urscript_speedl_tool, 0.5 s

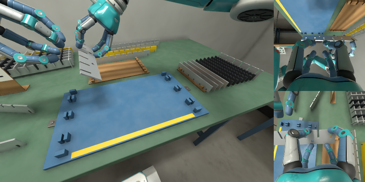R -149 112 312, -64 72 -26, 20 48 85, 52, tips 0 -36 123, 38 0 123, 0 30 123, -32 0 123. L -168 74 207, 68 66 31, -72 52 47, 30, tips 0 22 123, 22 0 123, 0 -22 123, -22 0 123. Base. Head -22 44. Camera 271, 0 70 72, 100 0 0

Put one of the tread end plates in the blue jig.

speedl(in_tool([0.000, 0.000, 0.000, 0.00, 0.00, 0.00]), a=5) # right
rq_move(179) # right
set_thumb([0.000, 0.000, 0.000]) # right
set_index([0.000, 0.000, 0.000]) # right
set_middle([0.000, 0.000, 0.000]) # right
set_ring([0.000, 0.000, 0.000]) # right
speedl(in_tool([0.002, 0.003, 0.082, 0.00, -0.01, 0.01]), a=5) # left
rq_move(194) # left
set_thumb([0.000, 0.000, 0.000]) # left
set_index([0.000, 0.000, 0.000]) # left
set_middle([0.000, 0.000, 0.000]) # left
set_ring([0.000, 0.000, 0.000]) # left
set_base([0.000, 0.000, 0.000])
set_head([0.00, 0.00])
